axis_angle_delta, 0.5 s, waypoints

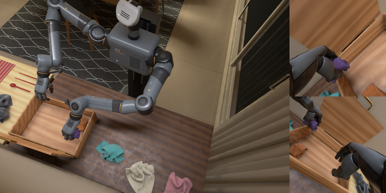R 516 -357 1043, 4 1 -100, 99 12 4, 34, tips 17 22 123, 26 72 124, 6 72 125, -15 72 121. L 650 -125 987, 11 0 -99, -99 6 -11, 24, tips 17 -28 123, 25 -68 125, 6 -68 124, -14 -63 121. Base. Camera 774 319 2074, -44 -12 -89, -41 91 8

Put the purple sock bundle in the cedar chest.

right position: 0.0 0.0 0.0; gripper: 3.4; thumb: 0.0 0.0 0.0; index: 0.0 0.0 0.0; ring: 0.0 0.0 0.0
left position: 1.9 -2.5 -4.1; rotation: -0.16 -0.99 0.01 3.5; gripper: 2.3; thumb: 0.0 -0.1 0.0; index: 0.0 0.1 -0.1; middle: 0.0 0.1 0.0; ring: 0.0 0.0 0.0
base: 0.0 0.0 0.0
